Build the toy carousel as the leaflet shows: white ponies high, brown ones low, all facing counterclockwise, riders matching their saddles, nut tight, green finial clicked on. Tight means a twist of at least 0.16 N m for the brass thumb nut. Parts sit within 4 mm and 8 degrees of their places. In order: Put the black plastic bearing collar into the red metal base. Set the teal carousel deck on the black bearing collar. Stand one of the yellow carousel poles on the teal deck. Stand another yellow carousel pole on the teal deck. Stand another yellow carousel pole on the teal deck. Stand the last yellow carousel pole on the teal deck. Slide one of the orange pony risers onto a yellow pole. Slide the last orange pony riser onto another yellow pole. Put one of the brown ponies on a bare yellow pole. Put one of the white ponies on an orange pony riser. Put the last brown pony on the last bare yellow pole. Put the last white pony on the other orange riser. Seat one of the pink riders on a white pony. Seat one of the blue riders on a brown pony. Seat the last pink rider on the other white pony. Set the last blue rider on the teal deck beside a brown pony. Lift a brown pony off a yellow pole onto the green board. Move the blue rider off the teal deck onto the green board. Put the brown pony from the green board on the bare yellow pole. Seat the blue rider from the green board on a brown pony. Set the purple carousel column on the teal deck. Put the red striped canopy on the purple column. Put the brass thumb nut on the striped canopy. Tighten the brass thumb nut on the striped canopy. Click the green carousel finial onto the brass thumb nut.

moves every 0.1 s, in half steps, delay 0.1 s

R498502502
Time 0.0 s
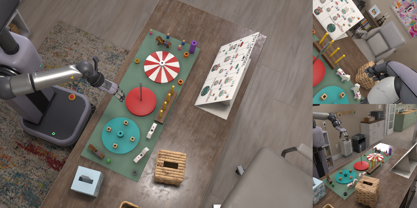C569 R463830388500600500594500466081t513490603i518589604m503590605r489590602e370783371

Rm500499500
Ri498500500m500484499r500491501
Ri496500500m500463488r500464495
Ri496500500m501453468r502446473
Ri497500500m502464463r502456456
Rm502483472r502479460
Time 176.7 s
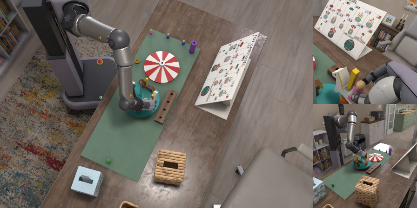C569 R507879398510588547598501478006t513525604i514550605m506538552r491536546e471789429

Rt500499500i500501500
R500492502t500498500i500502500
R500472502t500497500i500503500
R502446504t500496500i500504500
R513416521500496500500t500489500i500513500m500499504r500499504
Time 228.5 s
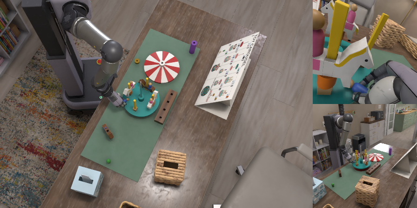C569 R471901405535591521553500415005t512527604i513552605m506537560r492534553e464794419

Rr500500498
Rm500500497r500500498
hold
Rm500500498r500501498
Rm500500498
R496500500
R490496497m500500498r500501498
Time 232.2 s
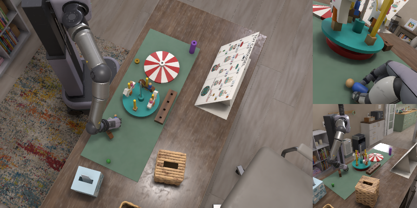C569 R460913383498591541600499507005t513527604i513552605m506537553r492535547e451818405

hold
Rt501509498i501491498r500501500
R500500500t500503499i500497499r500501500
Rt500499500i500501500r500499500
R500494502t500498500i500502500r500499500
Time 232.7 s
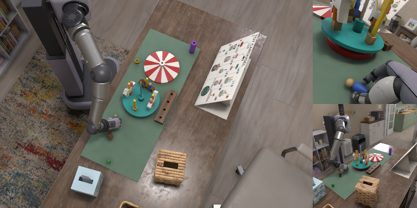C569 R460913383498591541600499507006t513527604i513553605m506537553r492536547e451818405

R500472502t500497500i500503500
R500446500498498500500t500496500i500504500
R499418488492490500500t500488500i500511500m500499504r500499504e531440520
R496402470484478497500t500488500m500500505e531440522
R489400445474462494500t500491500i500508500m500500505r500500506
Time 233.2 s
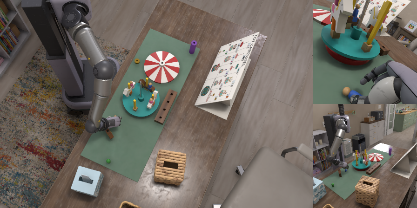C569 R460904382497592539600499510018t513518605i513561606m506536555r492534549e454814407

R483408423464448492500m500500505r500500505
R479424411459438488500m500500504
R477444411457436485500
R480480425465446486500
R485512443475460488500
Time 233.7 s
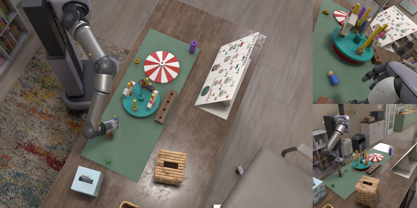C569 R457888366494599514590499544027t513512605i513567606m506537561r492534555e455808408

R490524465484476491500m500500501r500500501
hold
hold
R500504500498498500500
hold
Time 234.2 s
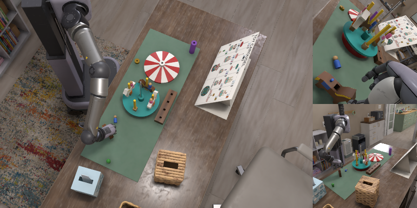C569 R455891360498600504583499556027t513512605i513567606m506537562r492534556e450812404

hold
R500518502t500504500i500496500
R500532502t500505500i500495500
R500546502t500505500i500495500
R500548502t500505500i500494500
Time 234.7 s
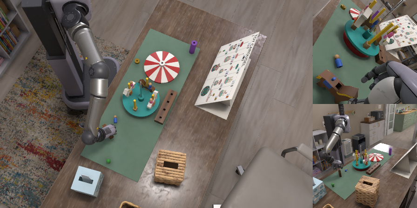C569 R455893360497600504583500556022t513515605i513563606m506537562r492534556e450813404

R500540502t500505500i500494500
R500530502i500494500
Rt500504500i500494500
Rt500505500i500494500
Rt500505500i501494500
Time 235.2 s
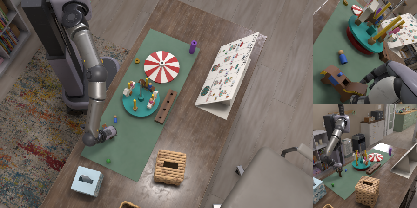C569 R455900360497600504583500556012t513521605i513555606m506537562r492534556e447817403

Rt500505500i501494500
Rt500503499i501495499
Rt500508497i501490496m500500498r500500498
Rt501514495i502485494m500500497
Rt501515495r500500497
R500498502t501516495m500500497
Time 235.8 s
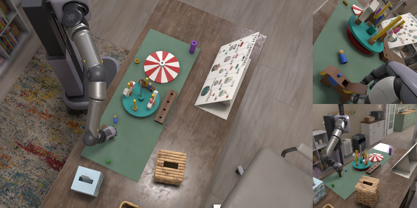C569 R455900360497600504583500556008t513523604i513551605m506537561r492534554e447817403

R502478504t501515496r500500498
R508452506500498502500m500500497r500500498
R525426521502490502500r500500498
R542406537502482502500e562434540
R563396556504474502500m500500497r500500498e571422554
